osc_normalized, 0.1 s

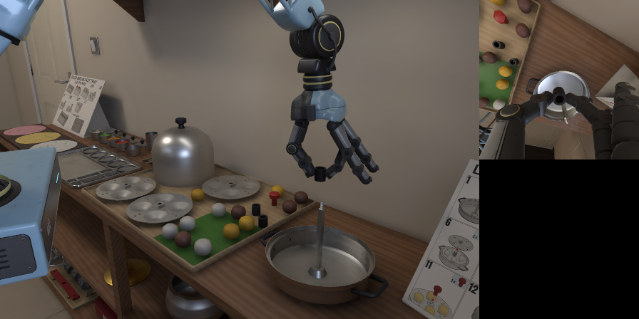R 707 60 1030, 6 -6 -100, 68 -73 9, 20, tips 0 -23 176, 30 108 170, 0 21 178, -30 101 174. Camera 260 -597 1328, 34 88 -34, 93 -37 -1

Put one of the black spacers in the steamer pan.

[-0.041, -0.100, 0.006, 0.009, -0.006, -0.107, 0.94, 0.000, 0.000, 0.000, 0.000, 0.000, 0.000, 0.000, 0.000, 0.000, 0.000, 0.000, 0.000]
